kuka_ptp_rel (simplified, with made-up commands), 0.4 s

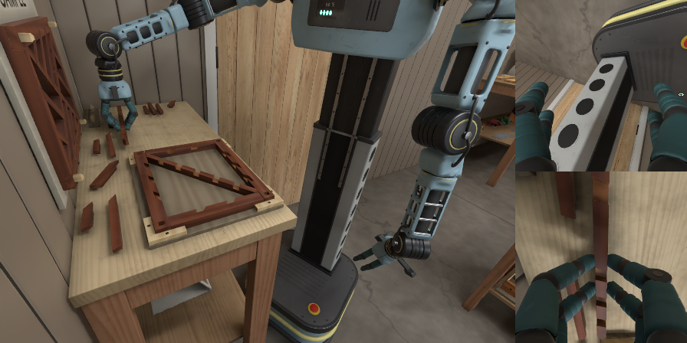R joints 15 72 -30 79 -105 73 23, 411 -531 910, 1 0 -100, -91 42 0, 9, tips 19 -12 131, 19 12 131, -19 12 131, -19 -12 131. L joints 4 9 -41 6 -107 47 -48, 26 232 562, -51 -32 -80, 84 -37 -39, 112, tips 19 66 131, 19 -66 131, -19 -66 131, -19 66 131. Torso joints 822. Base. Camera 760 237 1220, -70 -49 -52, -60 80 6

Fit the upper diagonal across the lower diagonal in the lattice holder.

R: PTP_REL {A1 -0.05, A2 0.65, A3 0.22, A4 0.68, A5 0.45, A6 0.35, A7 0.28}
R: GRIP(0.0)
L: PTP_REL {A1 -0.02, A2 0.02, A3 0.00, A4 0.05, A5 -0.01, A6 0.00, A7 0.02}
